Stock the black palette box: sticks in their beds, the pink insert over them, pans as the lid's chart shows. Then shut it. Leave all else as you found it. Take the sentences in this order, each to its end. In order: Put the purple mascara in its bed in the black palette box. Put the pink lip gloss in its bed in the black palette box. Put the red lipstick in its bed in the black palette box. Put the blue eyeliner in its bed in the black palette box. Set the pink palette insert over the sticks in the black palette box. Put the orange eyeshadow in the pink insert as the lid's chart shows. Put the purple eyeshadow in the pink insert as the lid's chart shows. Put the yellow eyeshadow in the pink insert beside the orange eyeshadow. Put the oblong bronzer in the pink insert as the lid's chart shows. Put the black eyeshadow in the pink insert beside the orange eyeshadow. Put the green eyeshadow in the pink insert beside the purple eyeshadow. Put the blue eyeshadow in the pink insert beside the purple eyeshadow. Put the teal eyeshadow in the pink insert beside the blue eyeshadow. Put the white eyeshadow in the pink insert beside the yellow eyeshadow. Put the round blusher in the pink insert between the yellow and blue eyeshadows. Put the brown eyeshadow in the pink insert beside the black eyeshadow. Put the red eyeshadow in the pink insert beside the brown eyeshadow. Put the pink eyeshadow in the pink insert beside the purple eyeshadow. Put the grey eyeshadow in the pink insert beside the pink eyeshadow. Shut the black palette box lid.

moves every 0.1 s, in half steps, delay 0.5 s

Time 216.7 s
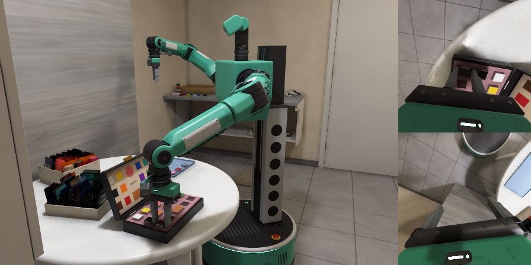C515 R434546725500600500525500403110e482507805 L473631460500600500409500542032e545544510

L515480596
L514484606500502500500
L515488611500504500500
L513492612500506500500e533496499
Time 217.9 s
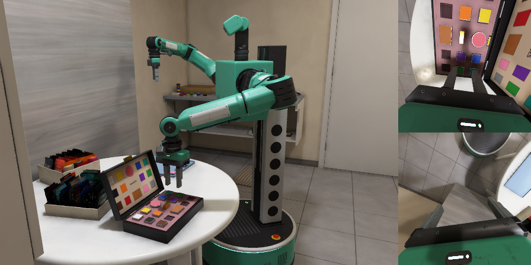C515 R434546725500600500525500403110e482507805 L478620507500600499412501548036e567539507

L502510610502506499500e443492505
L501510611501506502500e435488508
L498512610501506502500
L498514610502506499500
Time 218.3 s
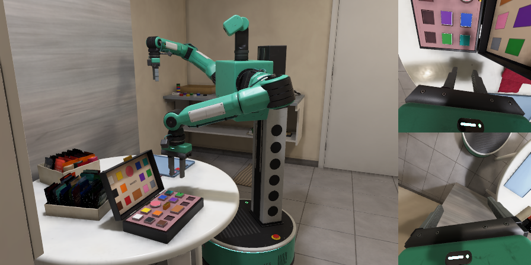C515 R434546725500600500525500403110e482507805 L479622531500600499414500552036e565539507

L497516609502506499500
L494516605e407500527
R503498501 L496514590e414496530
L497512574
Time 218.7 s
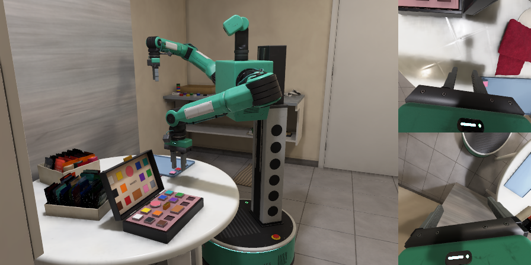C515 R434546725500600500525500403110e482507805 L479624555500600500416500555036e554537508

L498508550
L499506530
L500502517
L501502509
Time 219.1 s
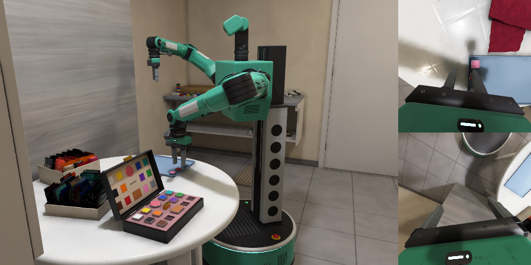C515 R434547725500600500525500403110e482507805 L478628578500600500418500558036e536537512

L501500504500502500500
hold
hold
hold
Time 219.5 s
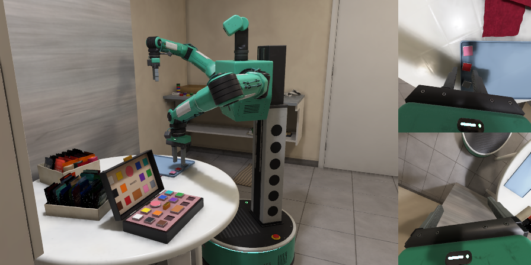C515 R434546725500600500525500403110e482507805 L477630588500600500418500558036e524537517

L502498499
hold
hold
hold
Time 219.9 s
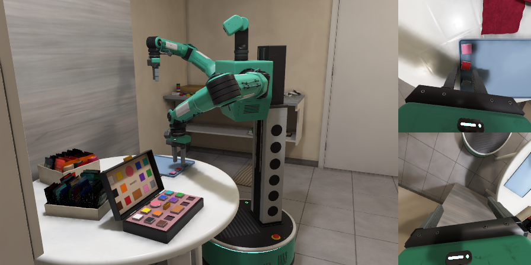C515 R434546725500600500525500403110e482507805 L477630589501600500419500558036e523538518

hold
L503500498
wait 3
L497518499500498500500
L494534499
L497534499
L500526500
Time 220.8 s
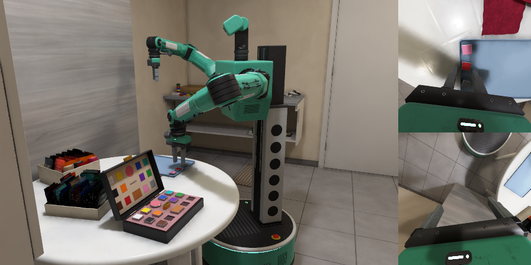C515 R434546725500600500525500403110e482507805 L477630589500600500419500558036e523538517

L503516501
L503508501
hold
hold
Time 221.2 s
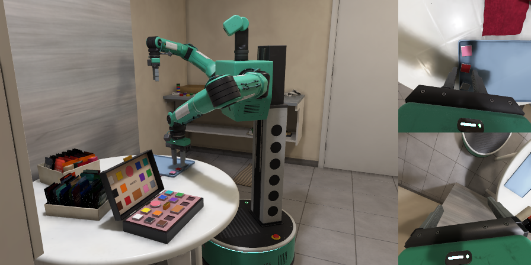C515 R434546725500600500525500403110e482507805 L476634589501600500418500558036e522540518

L502498499501500502496
hold
L502498499500500500496
hold
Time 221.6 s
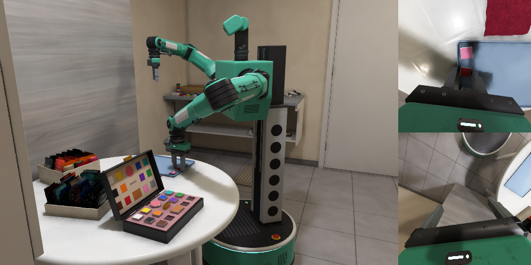C515 R434546725500600500525500403110e482507805 L476638589501600500418501557036e521542518

L501498502500500500496
hold
L503498501500500500496
hold
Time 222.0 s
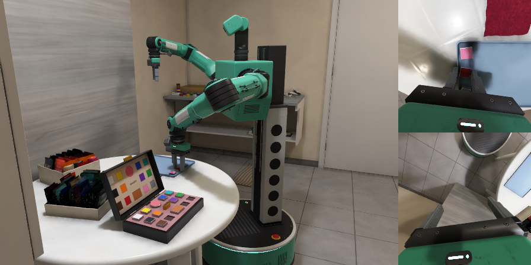C515 R434546725500600500525500403110e482507805 L476638589500600501418500558032e521542518

L502500499500500500496
hold
hold
L502490499498500501505e497492502
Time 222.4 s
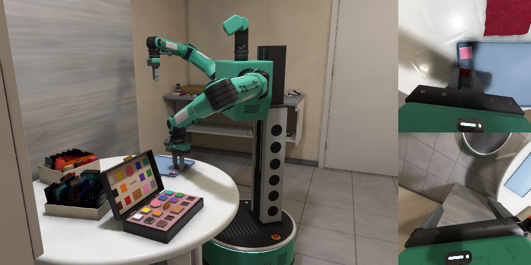C515 R434546725500600500525500403110e482507805 L476638589500600500418500558025e521542518

L502480499e500486500
L502472496500500500500e506486498
L506470484e519482492
L511470459e547484477
L517472433e572492470
L521472413500498500500e588494469
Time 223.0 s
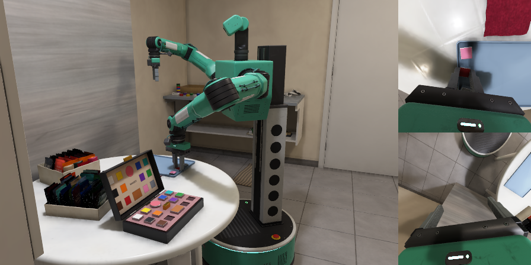C515 R434546725500600500525500403110e482507805 L476637588500600500418500558025e521542518

L521470403500496500500e596490471
L519470400500494500500
L517470401
L515472398497494499500
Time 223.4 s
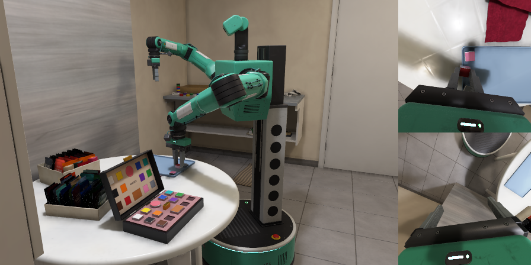C515 R434546725500600500525500403110e482506805 L477631582500600500418500558025e527538516

L512474397497494499500
L511476396500494500500
L509478397500494500500
L506480395498494501500
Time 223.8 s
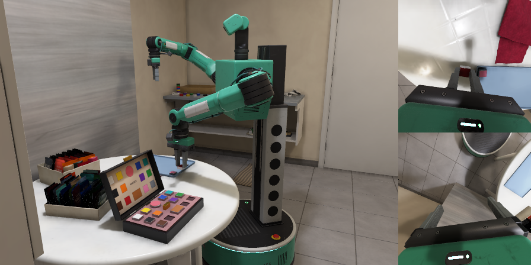C515 R434546725500600500525500403110e482506805 L482624561500600501416500555025e548536509

L501484395498496501500
L499488396499496498500
L497494396499494498500
L494498395498494501500
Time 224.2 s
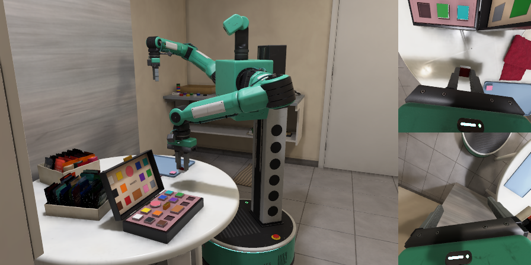C515 R434546725500600500525500403110e482506805 L484619539500600501414500551025e566538507

L492502396498494501500
Re501500497 L489508396498494501500e473492499
L486512398498494501500e463490499
L483516400e451492499
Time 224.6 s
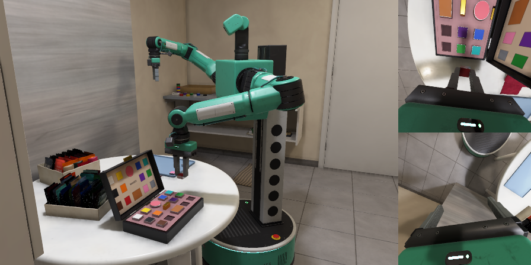C515 R434546725500600500525500403110e482506805 L484617516501600501412500548025e574540507

L483524405497498499500
L485524421497498499500
L487524441
L491520465
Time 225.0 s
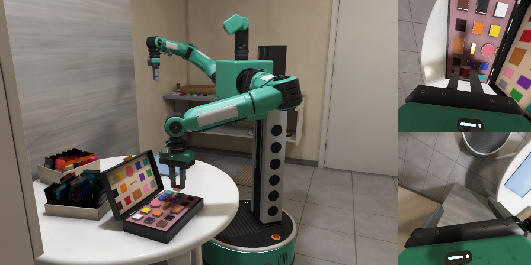C515 R434547725500600500525500403110e482506805 L482618493500600501410500544025e571540507

L496514483
L499508496
L501504502
L501502502
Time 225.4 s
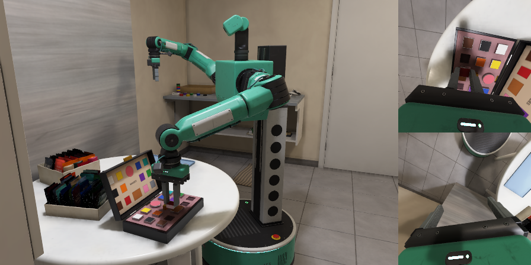C515 R434546725500600500525500403110e483506805 L479623473501600500409500542025e561539507

hold
hold
hold
hold
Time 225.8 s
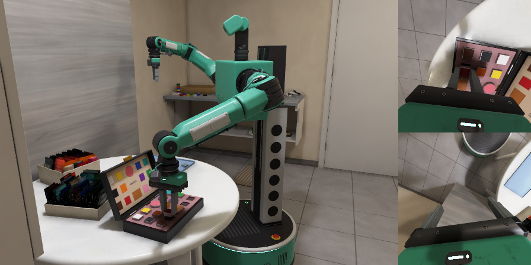C515 R434546725500600500525500403110e483506805 L478627469500600500409501542025e556540508

hold
L501496504
hold
hold
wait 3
